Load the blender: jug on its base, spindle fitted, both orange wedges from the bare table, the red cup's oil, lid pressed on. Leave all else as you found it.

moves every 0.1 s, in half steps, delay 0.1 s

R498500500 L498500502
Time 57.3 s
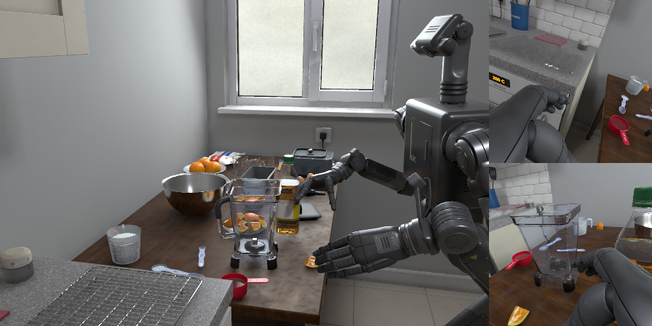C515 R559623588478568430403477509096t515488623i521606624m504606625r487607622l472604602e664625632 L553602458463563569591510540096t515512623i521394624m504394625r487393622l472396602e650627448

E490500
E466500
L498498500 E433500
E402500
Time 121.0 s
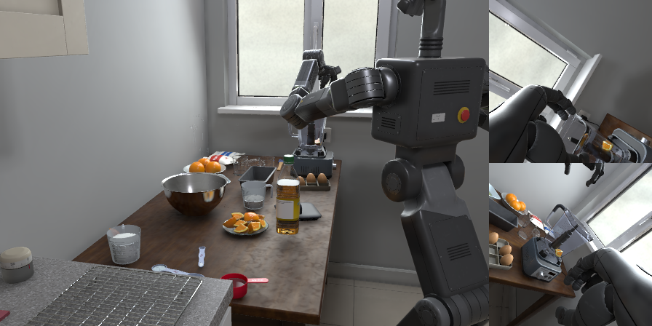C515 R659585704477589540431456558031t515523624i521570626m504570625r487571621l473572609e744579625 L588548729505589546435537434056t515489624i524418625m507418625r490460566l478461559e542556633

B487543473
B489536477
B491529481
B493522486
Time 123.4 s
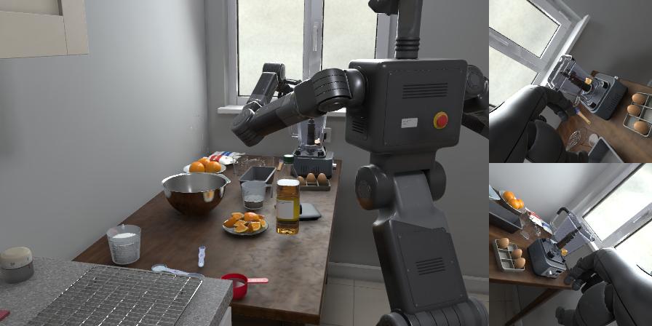C515 R652585686482589542438456565031t515523624i521570626m504570625r487571621l473572609e731579601 L538565697492594532445523419051t515486624i524420625m506420625r490460566l479461559e501565600

L404534456491482505500
L404534456491482505500
L407534458491484505500
L407534458491484505500
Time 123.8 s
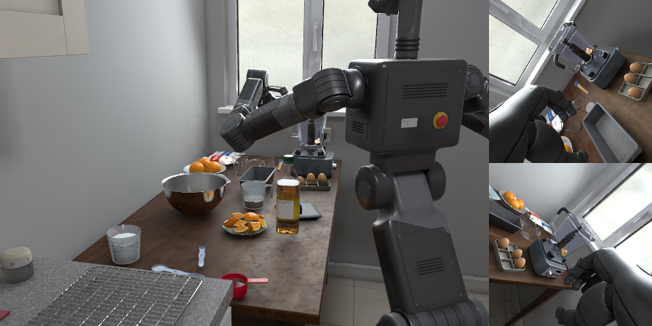C515 R652585686482589542438456565031t515523624i521570626m504570625r487571621l473572609e731579601 L517573688485596524455515412051t515486624i524420625m506420625r490460566l479461559e494565587

L407534456491484505500
L405532454493484504500
L407532453493482504500
L408532451493482504500
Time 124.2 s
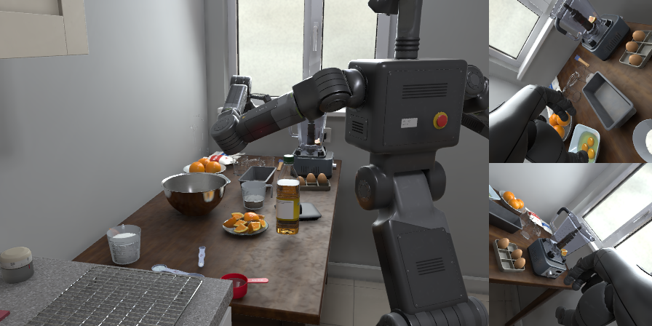C515 R652585686482589542438456565031t515523624i521570626m504570625r487571621l473572609e731579601 L496581678479596517466509406051t515486624i524420625m506420625r490460566l479461559e489564575

L410532450493482507500
L410532447493482507500
L411530446494482505500
L410530444494480505500
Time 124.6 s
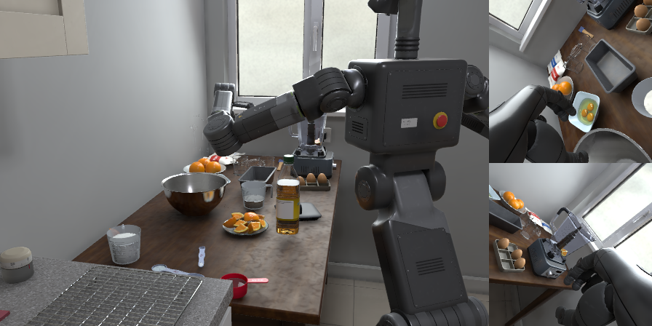C515 R652585686482589542438456565031t515523624i521570626m504570625r487571621l473572609e731579601 L477588667474596508479503402051t515486624i524420625m506420625r490460566l479461559e486561563

L411530443494480505500
L414528443496480507500
L414528440496480507500
L416528439497480506500
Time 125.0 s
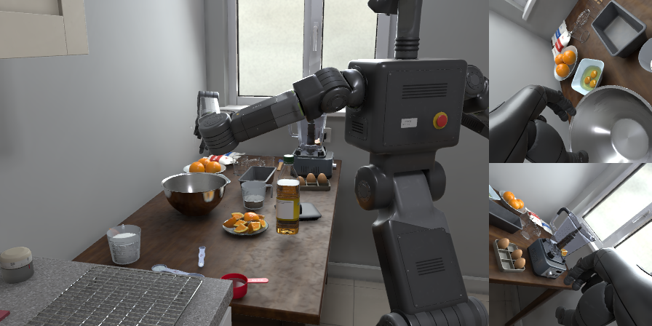C515 R652585686482589542438456565031t515523624i521570626m504570625r487571621l473572609e731579601 L457595654469595501494499400051t515486624i524420625m506420625r490460566l479461559e484557553

L417526438497480506500
L416526436496480507500
L419526436497480508500
L419526433498478507500
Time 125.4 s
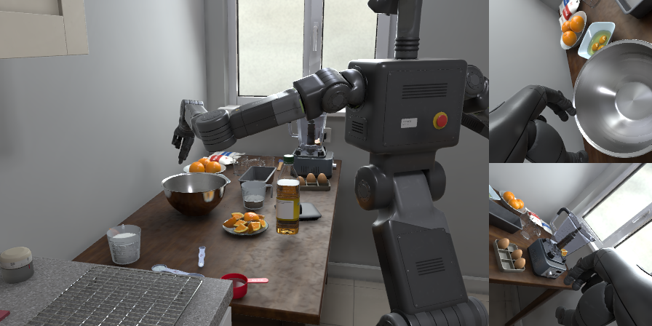C515 R652585686482589542438456565031t515523624i521570626m504570625r487571621l473572609e731579601 L441600641466594495507497400051t515486624i524420625m506420625r490460566l479461559e483554547

L419524431498478507500
L422522431498478507500
L423522429498478507500
L425522431498478507500
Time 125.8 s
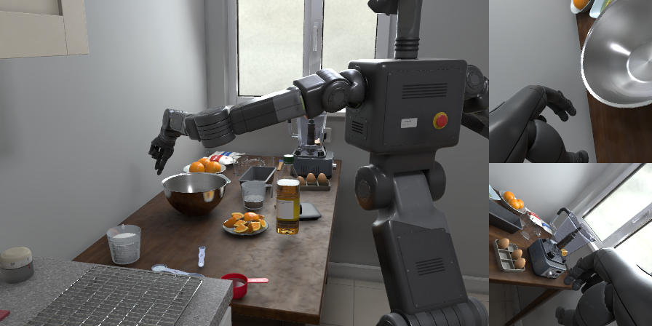C515 R652585686482589542438456565031t515523624i521570626m504570625r487571621l473572609e731579601 L421606624463592487525496403051t515486624i524420625m506420625r490460566l479461559e483550541

L423522427500478508500
L426522427500478508500
L430518428500478508500
L439516434500480508500
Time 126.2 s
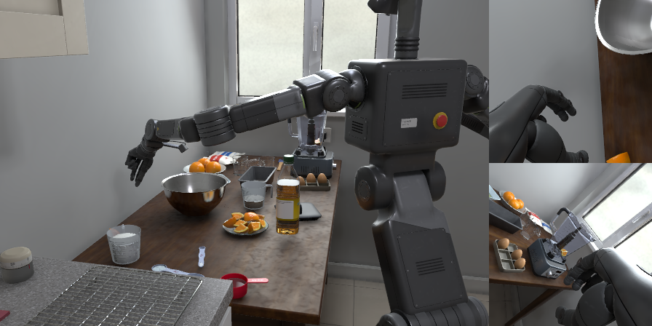C515 R652585686482589542438456565031t515523624i521570626m504570625r487571621l473572609e731579601 L404611608461590481541498409051t515486624i524420625m506420625r490460566l479461559e483550539

L452512449500486506500
L467508465501490504500
L484502485500494503500
hold
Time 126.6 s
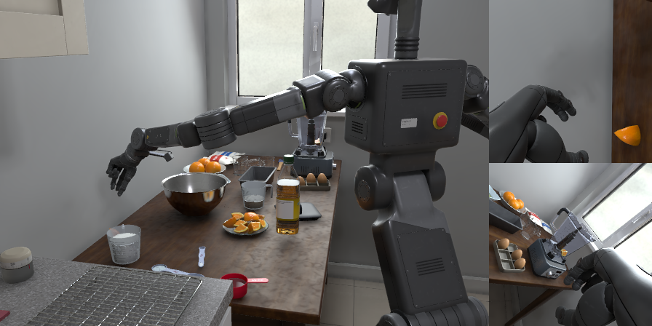C515 R652585685482589542438456565031t515523624i521570626m504570625r487571621l473572609e731579601 L394614597460589477550500413051t515486624i524420625m506420625r490460566l479461559e483552540

hold
hold
hold
hold
L504498504
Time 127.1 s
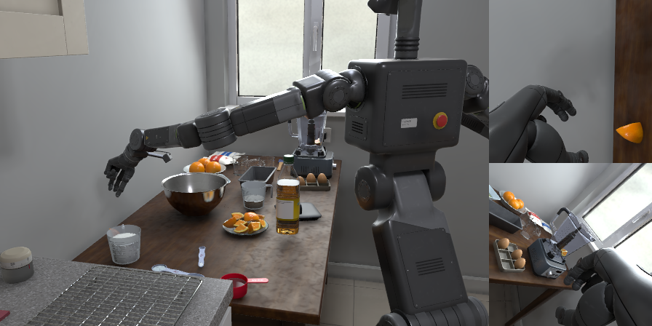C515 R652585686482589542438456565031t515523624i521570626m504570625r487571621l473572609e731579601 L394614597460588477550500414051t515486624i524420625m506420625r490460566l479461559e483552540

L505498506
hold
hold
hold
R503504503 L501502501
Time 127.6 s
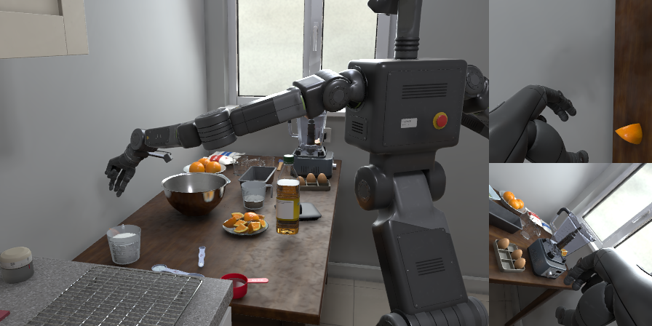C515 R652585686482589542438456565031t515523624i521570626m504570625r487571621l473572609e731579601 L395614598460588477550500414051t515486624i524420625m506420625r490460566l479461559e483552540

R503518503e504510502 L501514501e500518500
R501534501e508524503 L501532501e501538499
R501548501e507536502 L504548502e503554500
R501554501e503538497 L501552501e503556503
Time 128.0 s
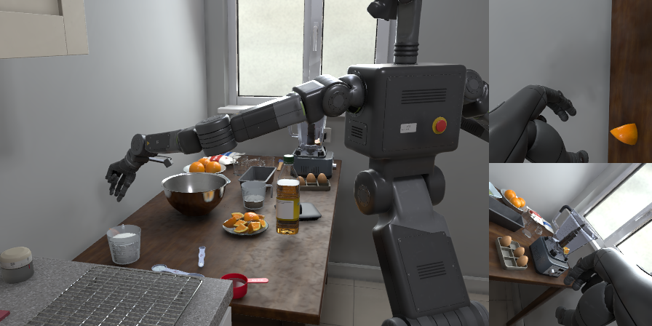C515 R652592686482589542438456565031t515523624i521570626m504570625r487571621l473572609e732584601 L395621598460588477550500414051t515486624i524420625m506420625r490460566l479461559e484559540

R503548503e503538497 L500544503e501548501
R503544503e503538500 L500540503e500546500
R503544503e503538503 L501540501e500544500
R501542501e503538503 L503542503e500544500
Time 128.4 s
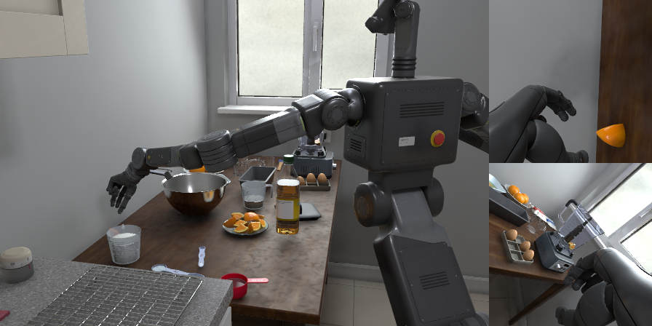C515 R652602686482589542438456565031t515523624i521570626m504570625r487571621l473572609e732592601 L395631598460588477550500414051t515486624i524420625m506420625r490460566l479461559e484570541

R500538503e503538503 L501538501e499542499
R500530503e504534507 L501528501e499536496
R501516501e504522507 L501514501e497524494
hold
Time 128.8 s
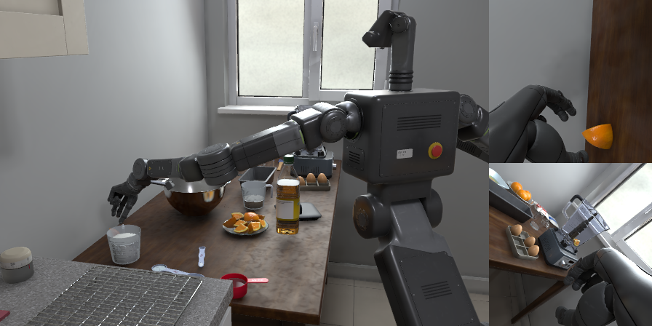C515 R652609686482589542438456565031t515523624i521570626m504570625r487571621l473572609e733599602 L395638598460588477550500413051t515486624i524420625m506420625r490460566l479461559e484577540

L500494503
hold
hold
hold
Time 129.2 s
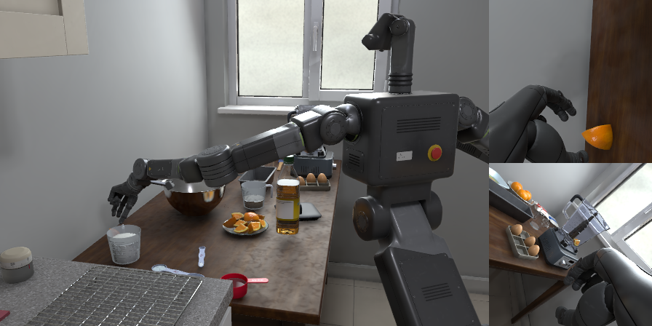C515 R652608685482589542438456565031t515523624i521570626m504570625r487571621l473572609e733599602 L395638598460588477550500414051t515486624i524420625m506420625r490460566l479461559e484577540

L497504500503494497500
L494510497507488493500
L492516497512482489500
L490522495515478486500
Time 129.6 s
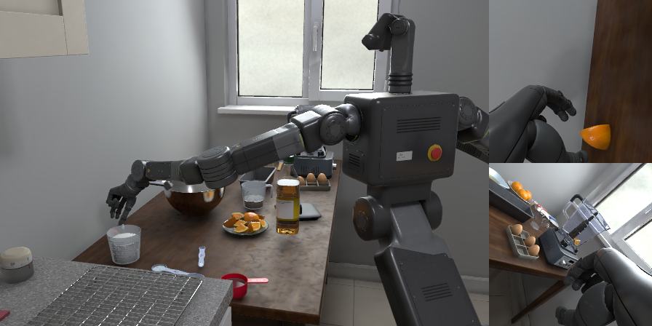C515 R652608685482589542438456565031t515523624i521570626m504570625r487571621l473572609e733599602 L394640597466591478557502418051t515486624i524420625m506420625r490460566l479461559e484580542

L490528495513480488500
L490534495509486492500
L490538495504492496500
L490542495
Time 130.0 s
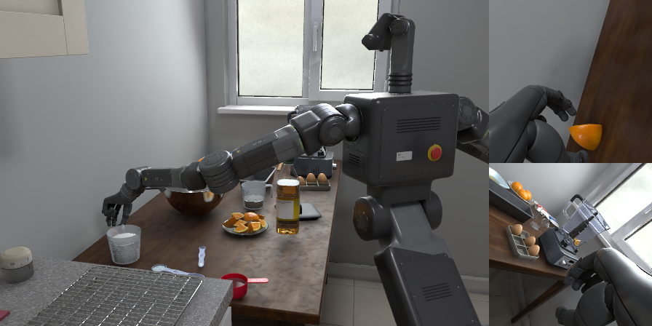C515 R652608685482589542438456565031t515523624i521570626m504570625r487571621l473572609e733599602 L392648596475595482566503425051t515486624i524420625m506420625r490460566l479461559e485585549

L492540494
L493536496
L496520498
hold
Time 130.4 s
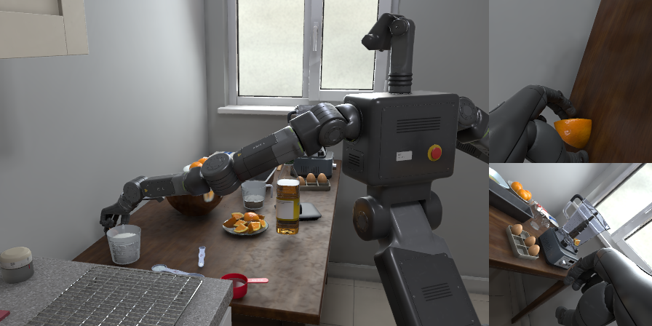C515 R652608685482589542438456565031t515523624i521570626m504570625r487571621l473572609e733599602 L390655595475595482566503425051t515486624i524420625m506420625r490460566l479461559e485588555

L501498501
Lt500497500i500503500m500503500
Lt500495500i500505500m500505500
Lt500495500i500505500
Lt500495500i500505500m500505500
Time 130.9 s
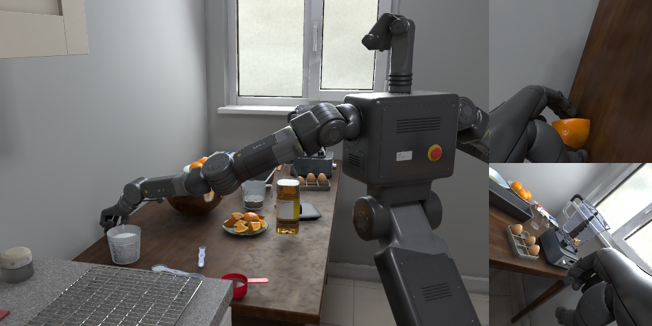C515 R652608685482589542438456565031t515523624i521570626m504570625r487571621l473572609e733599602 L390655595474595482566504425045t515483624i524423625m506424625r490460566l479461559e486588556

Lt500496500i500505500m500505500
Lt500496500i500505500m500505500
Lt500496500i500505500m500505500
Lt500496500i500505500m500505500
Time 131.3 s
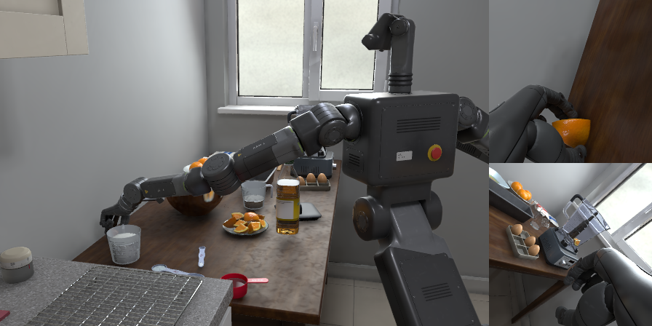C515 R652608685482589542438456565031t515523624i521570626m504570625r487571621l473572609e733599602 L390655595474595482566504425035t515479625i524428626m506429625r490460566l479461559e486588556

Lt500501500i500506500m500499500
Li500506500
Li500506500
Li500506500
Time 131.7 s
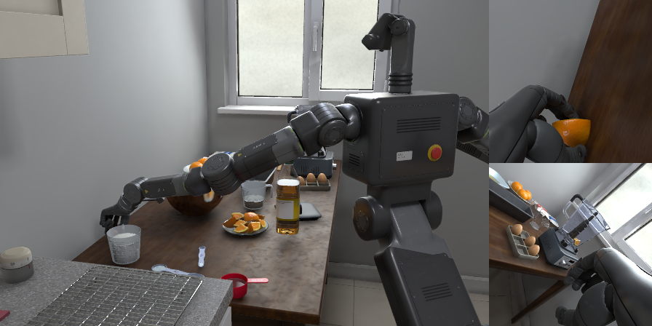C515 R652608685482589542438456565031t515523624i521570626m504570625r487571621l473572609e733599602 L390655595474595482566504425033t515479625i524434626m506429625r490460566l479461559e486588556

Li500507500
Lt500497500i500503499m500501500
Lt500492498i500503498m500503499r500500499l500500499
Lt501491498r500500497l501500497
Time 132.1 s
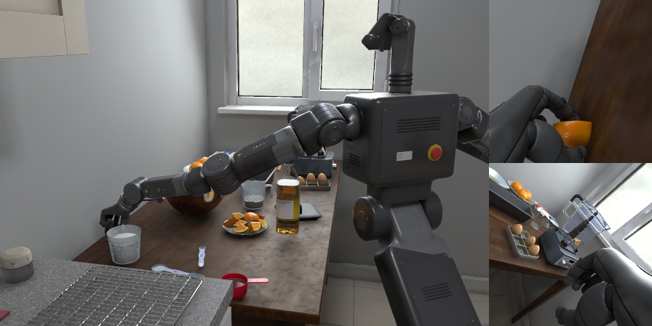C515 R652608685482589542438456565031t515523624i521570626m504570625r487571621l473572609e733599602 L390655595474595482566504425032t515480625i524437626m506429625r490460566l479461559e486588556

Lt501492499i499504499m500503499
Lr500500497l501500497
Lr500500497
Lt501494499l500499498
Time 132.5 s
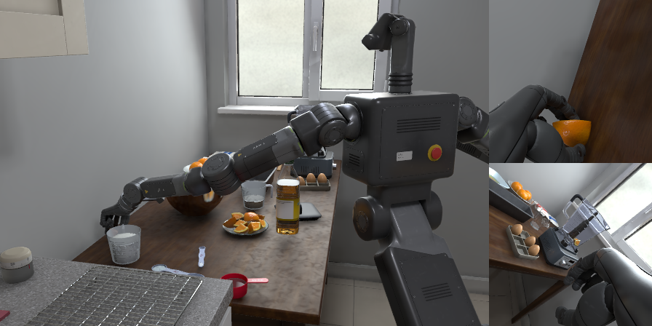C515 R652608685482589542438456565031t515523624i521570626m504570625r487571621l473572609e733599602 L390655595474595482566504425029t515478624i524437626m506431625r490460562l479461556e486588556

hold
Lr500499498l500499499
hold
L501498501
R501490501e501488501 L501490501e501494501
R501474501e503472500 L501474501t501495499m500501500r499499499e504480507
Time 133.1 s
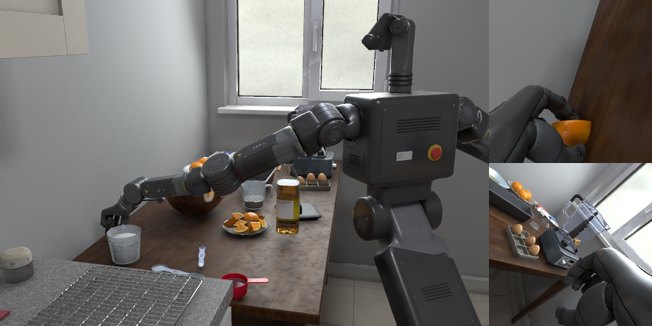C515 R652608685482589542438456565031t515523624i521570626m504570625r487571621l473572609e733598602 L390655595475595482566503425029t515477624i524437626m506431625r490459560l479460554e486588556

R501458501e501458501 L500456503t501496499r499499500e504464507
R503450503e503454503 L501444501e504460502
R503450503e504452504 L501444501r500500501l500500501e503460500
R501458501e503456503 L501456501e503462503
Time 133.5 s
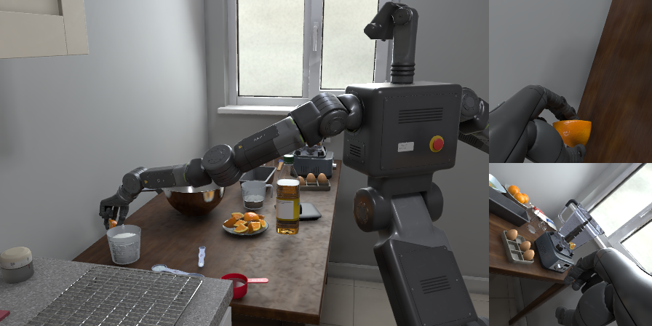C515 R652597685482589542438456565031t515523624i521570626m504570625r487571621l473572609e734588603 L390644595474595482566504425029t515478624i524437626m506431625r490459560l478460554e486580557

R500464503e500462500 L501462501e503464506
R501462504e500460500 L501460501e503462506
R503462503e501458499 L501460501e503462506
R501464501e501458499 L501460501e503462509
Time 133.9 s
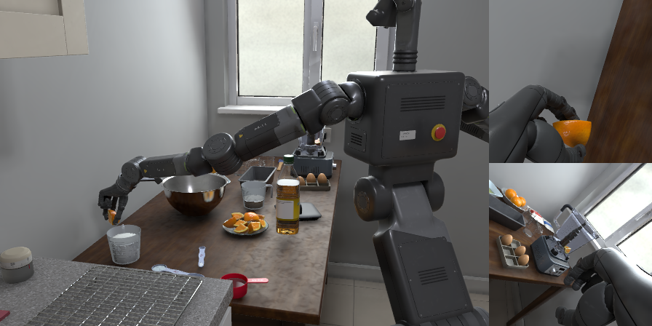C515 R652590686482589542438456565031t515523624i521570626m504570625r487571621l473572609e734582603 L390637595474595482566504425029t515478624i524437626m506431625r490459560l478460555e487574558

R501472501e499462496 L503468503e504462513
R503482503e499470493 L503478503e502468517
R503494503 Le501486510
hold
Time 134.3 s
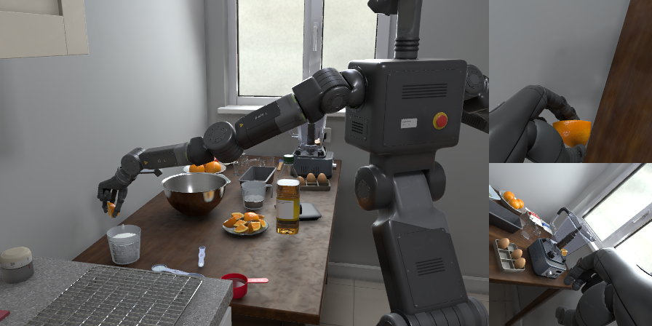C515 R652585686482589542438456565031t515523624i521570626m504570625r487571621l473572609e734573602 L390631595475595482566503425029t515478624i524437626m506431625r490459560l478460555e487565561

hold
hold
hold
L501474501
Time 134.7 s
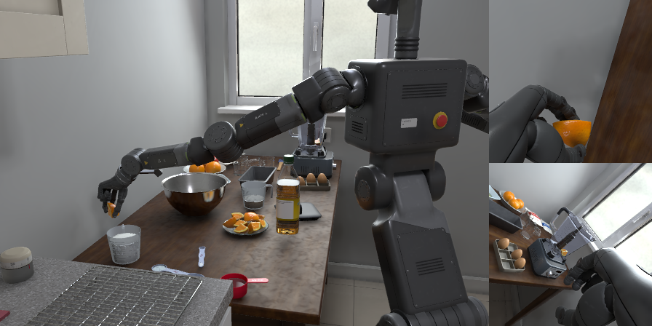C515 R652585686482589542438456565031t515523624i521570626m504570625r487571621l473572609e734574602 L390632595475595482566503425029t515478624i524437626m506431625r490459560l478460555e487566561

L503450503
L508436509500502500500
L519432520501504499500
L538436544503510500500
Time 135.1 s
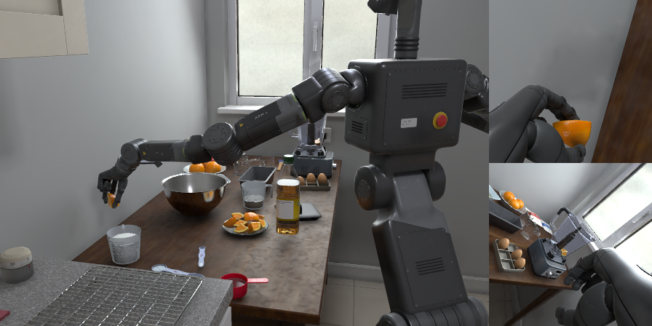C515 R652585686482589542438456565031t515523624i521570626m504570625r487571621l473572609e734574602 L392620597474595483565504424029t515478624i524437626m506431625r490459560l478460555e487565552

L556444563503516500500
L565448573504518499500
L565448576506518497500t502494499
L565450579506518497500
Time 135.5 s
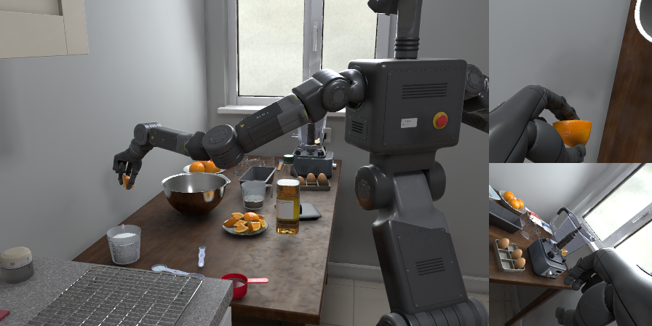C515 R652585686482589542438456565031t515523624i521570626m504570625r487571621l473572609e734574602 L404609611473596489555506417029t515478624i524437626m506431625r490459560l478460555e488566546

L565450579506518500500t501493499m500502499r500500499l501500499
L568450579506520500500i500505499
L567452577504520499500t500494500
L567450577506518497500t500495500i499504499m500501500
